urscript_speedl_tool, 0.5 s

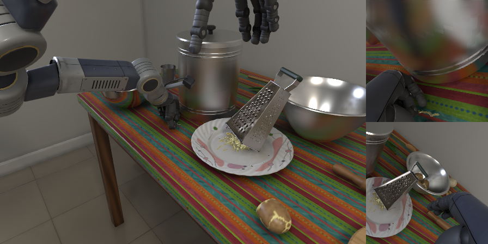R 63 83 395, 0 100 0, 79 0 62, 96, tips 15 -12 123, 21 106 124, 4 106 125, -13 107 122, -28 104 102. L -25 413 699, 18 98 -3, -17 0 -99, 11, tips 17 -29 106, 17 -65 108, 6 -44 74, -10 -40 66, -22 -39 59. Camera 408, 0 50 87, 100 1 0

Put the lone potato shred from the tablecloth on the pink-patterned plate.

speedl(in_tool([0.000, 0.000, 0.000, 0.00, 0.00, 0.00]), a=5) # right
rq_move(0) # right
set_thumb([0.000, 0.000, 0.000]) # right
set_index([0.000, 0.000, 0.000]) # right
set_middle([0.000, 0.000, 0.000]) # right
set_ring([0.000, 0.000, 0.000]) # right
set_little([0.000, 0.000, 0.000]) # right
speedl(in_tool([0.000, -0.001, -0.001, 0.00, 0.00, 0.00]), a=5) # left
rq_move(252) # left
set_thumb([0.000, -0.002, 0.000]) # left
set_index([0.001, 0.012, 0.000]) # left
set_middle([0.000, 0.000, 0.000]) # left
set_ring([0.000, 0.000, 0.000]) # left
set_little([0.000, 0.000, 0.000]) # left
